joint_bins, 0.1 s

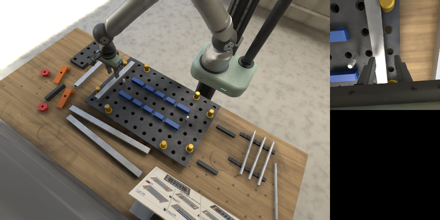R joints 43 33 0 96 0 51 -42, 438 -371 94, 1 0 -100, -2 -100 0, 35. Torso joints 520. Base. Camera 838 110 807, -45 -21 -87, -52 85 7

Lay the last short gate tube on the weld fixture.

133 135 127 115 128 134 122 89 128 128 128 128
